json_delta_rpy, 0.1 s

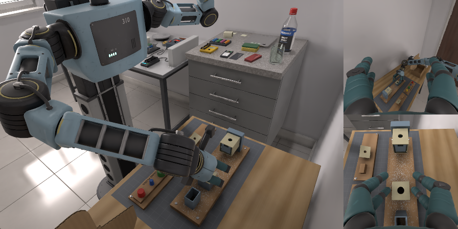R 568 -139 71, 0 62 -78, 100 0 -1, 48, tips 18 -33 131, 19 32 131, -19 31 131, -19 -31 131. L 343 117 515, 60 -79 -9, -80 -61 4, 112, tips 19 66 131, 19 -66 131, -19 -66 131, -19 66 131. Base. Camera 748 -482 534, -53 61 -59, 79 61 -7

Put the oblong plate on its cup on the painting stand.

{"right": {"position": {"x": -3.5, "y": 3.6, "z": 3.7}, "rotation": {"roll": 0.1, "pitch": 0.6, "yaw": -3.1}, "grip": 0.44}}
